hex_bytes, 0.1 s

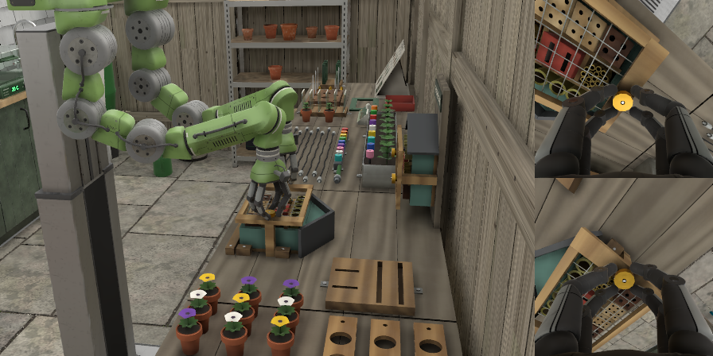R -13 642 1457, 0 100 0, -84 0 -54, 17, tips 18 -16 147, 18 17 147, -18 17 147, -18 -16 147. L 29 641 1692, 0 100 0, -38 0 93, 18, tips 18 17 147, 18 -17 147, -18 -16 146, -18 17 147. Base. Camera 771, -1 35 94, 100 3 0

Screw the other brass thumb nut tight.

8008008007FB7FA55FDD18008008008008008008008008008008008008008028047F87FE560DBE800800800800800800800800800800800800800800800
